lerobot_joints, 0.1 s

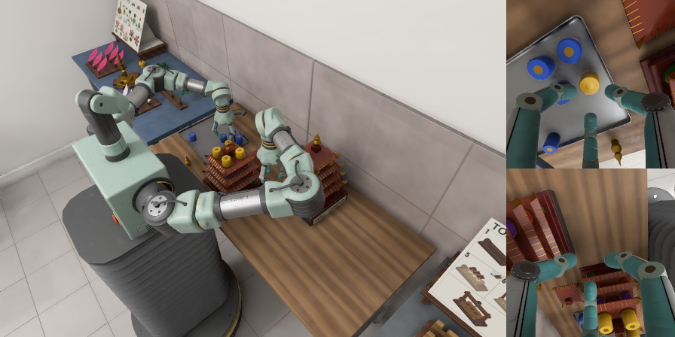R joints 108 45 -96 117 -112 109 81, 429 -198 248, 0 0 -100, -71 70 0, 41, tips 0 -29 146, 25 14 147, -25 14 147. L joints 89 41 -102 92 -118 92 -66, 530 244 87, -1 0 -100, 1 -100 0, 41, tips 0 29 146, 25 -14 146, -25 -14 147. Torso joints 355. Base. Camera -65 -787 1118, 39 56 -73, 78 -63 -6
{"right_j1.pos": 107.5, "right_j2.pos": 44.6, "right_j3.pos": -96.3, "right_j4.pos": 117.2, "right_j5.pos": -111.6, "right_j6.pos": 109.4, "right_j7.pos": 81.4, "right_grip.pos": 29, "right_thumb_x.pos": 0.0, "right_thumb_y.pos": -28.6, "right_thumb_z.pos": 146.4, "right_index_x.pos": 24.8, "right_index_y.pos": 14.4, "right_index_z.pos": 146.8, "right_middle_x.pos": -25.2, "right_middle_y.pos": 14.0, "right_middle_z.pos": 146.6, "left_j1.pos": 89.2, "left_j2.pos": 41.4, "left_j3.pos": -102.4, "left_j4.pos": 92.3, "left_j5.pos": -118.5, "left_j6.pos": 92.2, "left_j7.pos": -65.7, "left_grip.pos": 29, "left_thumb_x.pos": 0.0, "left_thumb_y.pos": 29.0, "left_thumb_z.pos": 146.3, "left_index_x.pos": 24.8, "left_index_y.pos": -14.2, "left_index_z.pos": 146.3, "left_middle_x.pos": -24.8, "left_middle_y.pos": -14.4, "left_middle_z.pos": 146.6, "t1.pos": 355.1, "forward.pos": 0.0, "left.pos": 0.0, "turn_left.pos": 0.0}

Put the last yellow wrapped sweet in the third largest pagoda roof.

{"right_j1.pos": 107.5, "right_j2.pos": 44.6, "right_j3.pos": -96.3, "right_j4.pos": 117.3, "right_j5.pos": -111.6, "right_j6.pos": 109.4, "right_j7.pos": 81.4, "right_grip.pos": 29, "right_thumb_x.pos": 0.0, "right_thumb_y.pos": -28.3, "right_thumb_z.pos": 146.4, "right_index_x.pos": 24.7, "right_index_y.pos": 14.4, "right_index_z.pos": 146.9, "right_middle_x.pos": -24.8, "right_middle_y.pos": 13.7, "right_middle_z.pos": 146.8, "left_j1.pos": 87.2, "left_j2.pos": 41.2, "left_j3.pos": -102.4, "left_j4.pos": 91.4, "left_j5.pos": -119.4, "left_j6.pos": 90.3, "left_j7.pos": -64.3, "left_grip.pos": 29, "left_thumb_x.pos": 0.0, "left_thumb_y.pos": 29.1, "left_thumb_z.pos": 146.3, "left_index_x.pos": 24.1, "left_index_y.pos": -14.5, "left_index_z.pos": 146.2, "left_middle_x.pos": -24.6, "left_middle_y.pos": -14.4, "left_middle_z.pos": 146.5, "t1.pos": 355.2, "forward.pos": 0.0, "left.pos": 0.1, "turn_left.pos": 0.0}
